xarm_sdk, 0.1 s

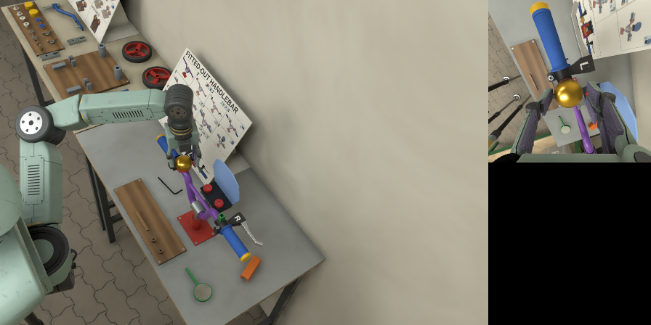R 671 127 249, 9 0 -100, 95 -30 8, 58. Base. Camera 256 -554 1263, 44 45 -78, 82 -56 14
arm.set_servo_cartesian([670.7, 126.6, 248.9, 175.3, -1.7, 72.4])
arm.set_gripper_position(408)
base.move(0.0, 0.0, 0.0)

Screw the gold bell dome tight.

arm.set_servo_cartesian([670.6, 126.8, 249.0, 175.3, -1.7, 72.4])
arm.set_gripper_position(324)
